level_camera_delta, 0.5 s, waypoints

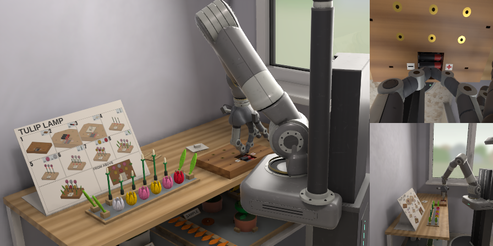R 184 738 1789, 5 100 5, 74 -7 67, 0, tips 0 -12 176, 30 113 166, 0 8 178, -30 111 168. Base. Camera 1608, -2 33 94, 100 6 0

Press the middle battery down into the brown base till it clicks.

R500514501500500500500t500501499i500500500m500496498r500505496 B500500500
